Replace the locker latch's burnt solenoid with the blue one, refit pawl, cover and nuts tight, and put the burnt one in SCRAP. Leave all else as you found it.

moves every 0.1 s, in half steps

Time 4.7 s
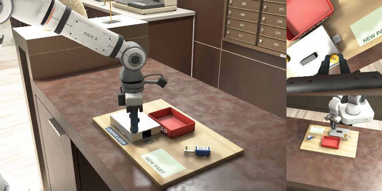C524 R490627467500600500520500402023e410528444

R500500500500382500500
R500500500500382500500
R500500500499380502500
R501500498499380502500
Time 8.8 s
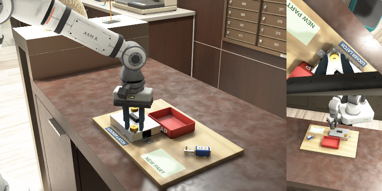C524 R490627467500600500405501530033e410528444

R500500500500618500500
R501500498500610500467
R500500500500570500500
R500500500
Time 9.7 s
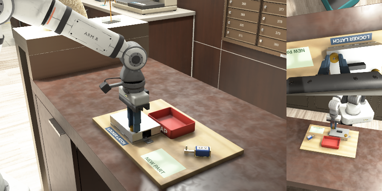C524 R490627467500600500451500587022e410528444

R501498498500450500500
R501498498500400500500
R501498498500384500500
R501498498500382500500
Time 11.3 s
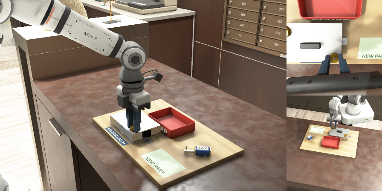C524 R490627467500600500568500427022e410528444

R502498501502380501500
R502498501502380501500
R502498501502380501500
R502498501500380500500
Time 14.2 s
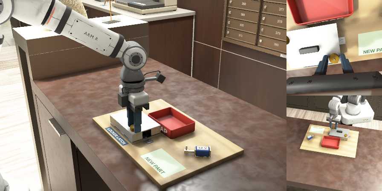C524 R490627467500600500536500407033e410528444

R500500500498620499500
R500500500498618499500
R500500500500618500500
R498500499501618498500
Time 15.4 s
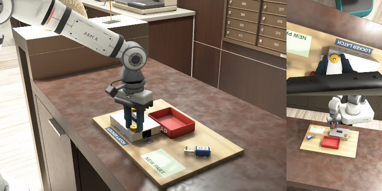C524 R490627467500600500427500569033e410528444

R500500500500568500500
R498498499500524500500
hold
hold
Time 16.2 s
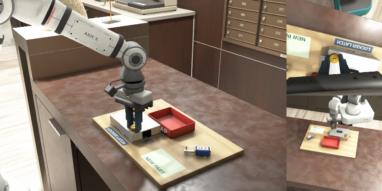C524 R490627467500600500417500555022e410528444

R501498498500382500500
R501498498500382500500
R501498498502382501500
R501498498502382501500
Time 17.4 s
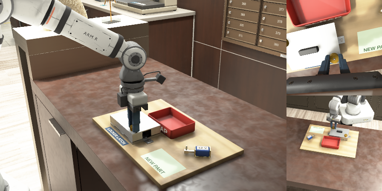C524 R490627467500600500551500414022e410528444

R502498501502382501500
R502498501502382501500
R502498501502382501500
R502498501502382501500
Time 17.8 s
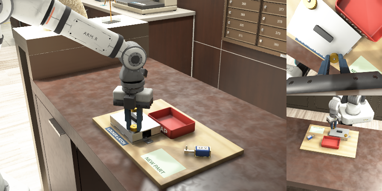C524 R490627467500600500599500486022e410528444

R502498501502380501500
R502498501502380501500
R500498500500382500500
R500498500500382500500
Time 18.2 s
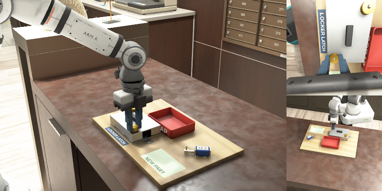C524 R490627467500600500573500569022e410528444

R500498500502382501500
R500498500500382500500
R500498500500388500511
R500498500499430502500
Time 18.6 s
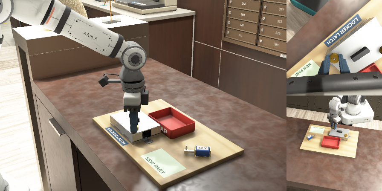C524 R490627467500600500499500600025e410528444

R500498500499476502500
hold
hold
hold
R500500500501550498500
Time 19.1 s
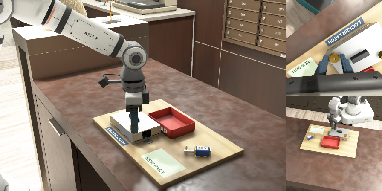C524 R490627467500600500499500600033e410528444

R500500500501600498500
R500500500500618500500
R500500500500618500500
R500500500498618499500
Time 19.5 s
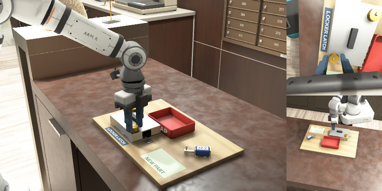C524 R490627467500600500577500564033e410528444

R500498500498618499500
R500498500500618500500
R500500500500618500500
R500500500500620500500
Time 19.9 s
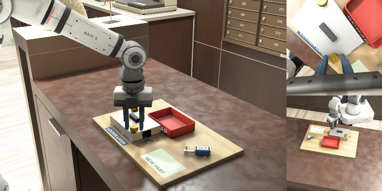C524 R490627467500600500598500481033e410528444

R500500500498620499500
R500500500498618499500
R500500500500618500500
R500500500500618500500
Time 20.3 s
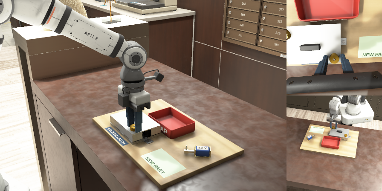C524 R490627467500600500546500411033e410528444

R498500499500618500500
R500500500500618500500
R501498498500618500500
R500498500500620500500
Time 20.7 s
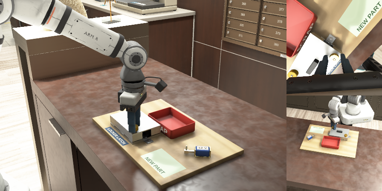C524 R490627467500600500459500409033e410528444

R500500500498620499500
R500500500498618499500
R500500500500618500500
R498500499500618500500
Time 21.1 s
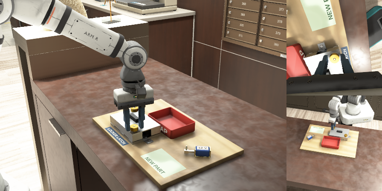C524 R490627467499600500403500475033e410528444

R500500500500618500500
R500500500498618499500
R500500500498620499500
R500500500501620498500
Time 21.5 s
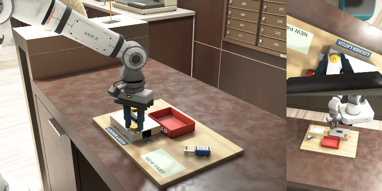C524 R490627467500600500420500560033e410528444

R500498500501610498467
R500498500500568500500
R500500500500524500500
hold
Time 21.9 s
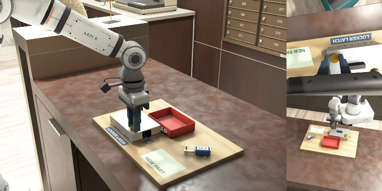C524 R490627467500600501452499588024e410528444

hold
hold
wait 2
R500500500500450500500
R500500500500400500500
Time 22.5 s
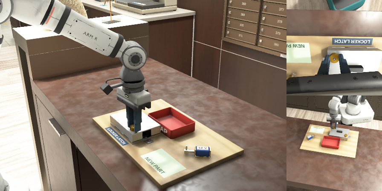C524 R490627467500600501431500572023e410528444

R500500500500382500500
R500500500500382500500
R501500498500382500500
R501500498500382500500
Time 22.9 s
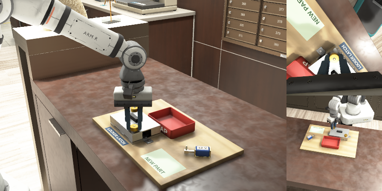C524 R490627467500600500400500491023e410528444

R501500498500382500500
R501500498500382500500
R501500498500380500500
R502500499500380500500
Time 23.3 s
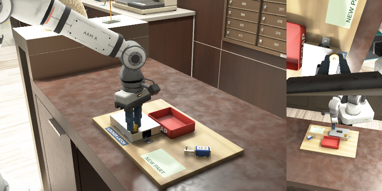C524 R490627467500600500445500417023e410528444

R502500499499382502500
R502500499499382502500
R502500499500382500500
R502500501500382500500
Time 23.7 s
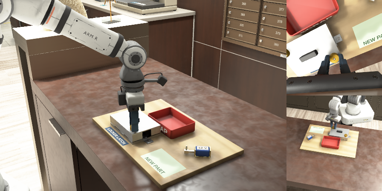C524 R490627467500600500530500405023e410528444

R502500501500380500500
R502500501502380501500
R502500501502382501500
R502500501502382501500
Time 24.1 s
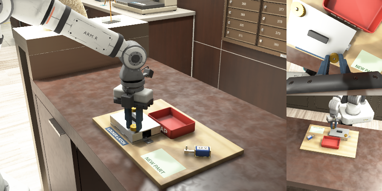C524 R490627467500600499593500464023e410528444

R502498501502382501500
R502498501502382501500
R502498501500380500500
R502498501500380500500
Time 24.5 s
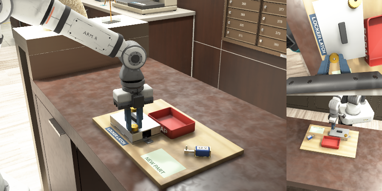C524 R490627467500600500586500551023e410528444

R500498500502382501500
R500498500502382501500
R500498500500382500500
R500498500500390500510
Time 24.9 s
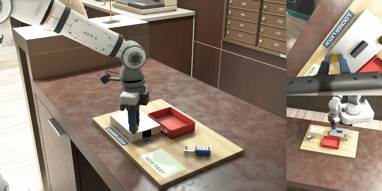C524 R490627467500600500515500599023e410528444

R500498500500430500500
hold
R500500500500496500500
hold
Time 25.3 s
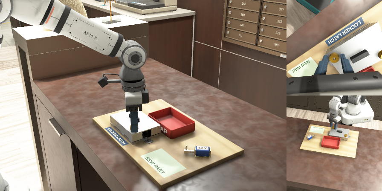C524 R490627467500600500494500600033e410528444

hold
hold
R500500500500550500500
R500500500500600500500
R500500500500618500500
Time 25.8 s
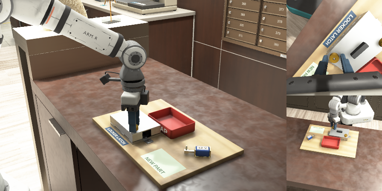C524 R490627467500600500531500595033e410528444

R500500500500618500500
R500500500500618500500
R500500500498618499500
R500498500498620499500
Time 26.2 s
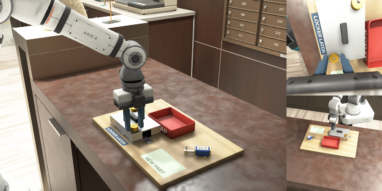C524 R490627467500600500593500536033e410528444

R500498500500620500500
R500500500500618500500
R500500500500618500500
R500500500500618500500
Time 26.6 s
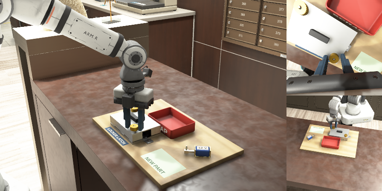C524 R490627467500600500586500449033e410528444

R498500499500618500500
R498500499500618500500
R500500500500620500500
R500500500500620500500
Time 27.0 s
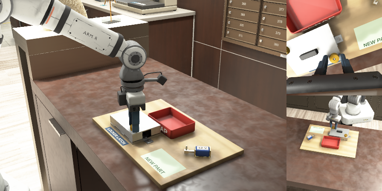C524 R490627467500600500514500401033e410528444

R500500500500618500500
R500498500498618499500
R500498500498618499500
R500500500500618500500
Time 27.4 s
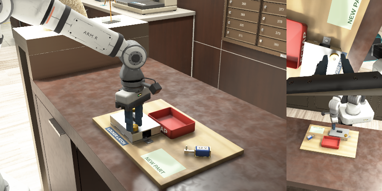C524 R490627467500600500431500427033e410528444

R500500500500618500500
R500500500500620500500
R500500500500620500500
R500500500500618500500
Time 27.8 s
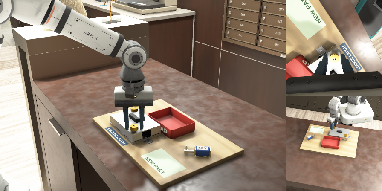C524 R490627467500600500400500509033e410528444

R500500500498618499500
R500500500498618499500
R500500500501610498467
R500500500501570498500
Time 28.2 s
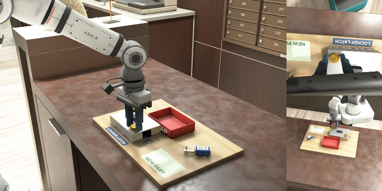C524 R490627467500600500442500582033e410528444

hold
hold
R500498500500500500500
hold
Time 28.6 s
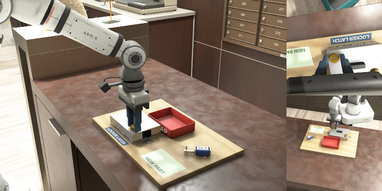C524 R490627467500600500452500588027e410528444

hold
R500500500
hold
hold
R500500500500450500500
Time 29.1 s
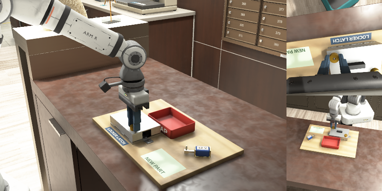C524 R490627467500600500448500585024e410528444

R500500500500400500500
R500500500500384500500
R501498498500382500500
R501498498499380502500
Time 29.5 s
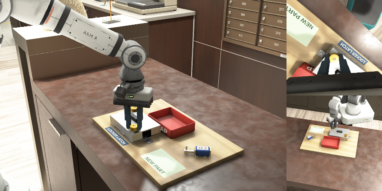C524 R490627467500600500401500514024e410528444

R501498498499382502500
R501498498500382500500
R501498498500382500500
R501498498499380502500
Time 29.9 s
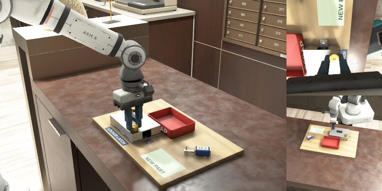C524 R490627467500600500427500432024e409528444

R502498499499380502500
R502498499500382500500
R502498499500382500500
R502496499500382500500
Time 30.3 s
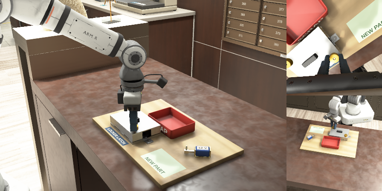C524 R490627467500600500508500400024e410528444

R502496501500382500500
R502496501500380500500
R502496501502380501500
R502496501502382501500
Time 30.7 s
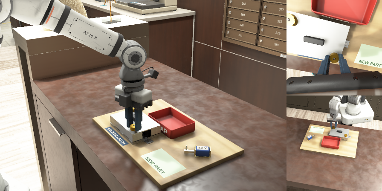C524 R490626467500600500583500444024e410528444

R502496501500382500500
R502496501500380500500
R502496501502380501500
R502496501502382501500
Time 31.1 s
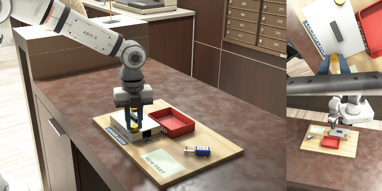C524 R490626467500600500595500530024e410528444

R502494501500382500500
R500494500500382500500
R500498500500382500500
R500500500500382500500
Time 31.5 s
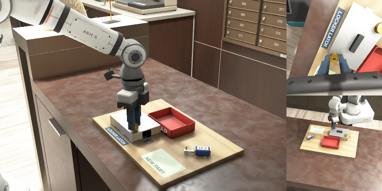C524 R490626467500600500536500593024e409528444

R500500500500388500500
R498500499500430500500
hold
R500498500
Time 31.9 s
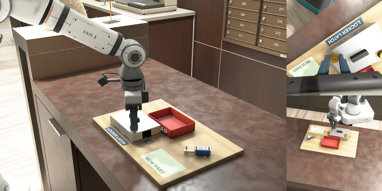C524 R490626467501600500495500600024e409527444

R500498500500500500500
hold
R500496500
R500482500
R503470497500508500500
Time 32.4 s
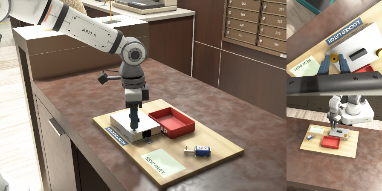C524 R490623467501600500496500600024e408527444

R509474482500544500500
R518490468499586502500
R524506459499608502500
R525516455500614500500
